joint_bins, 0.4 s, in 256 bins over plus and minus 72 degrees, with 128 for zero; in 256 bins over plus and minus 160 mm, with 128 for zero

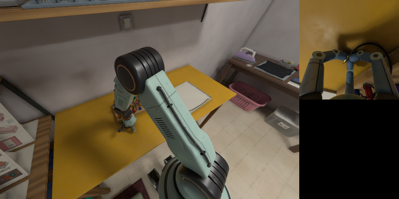R joints -14 34 116 -19 25 35, 399 78 5, -2 -11 -99, 100 -8 -1, 4, tips 0 -14 131, 7 6 130, -5 6 130. Torso joints 266. Base. Head -34 49. Camera 38 166 713, 55 -37 -75, -56 -83 0

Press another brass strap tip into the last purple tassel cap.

130 105 142 134 121 130 0 128 125 130 132 130 131 124 129 131 128 128 128 128 128 128
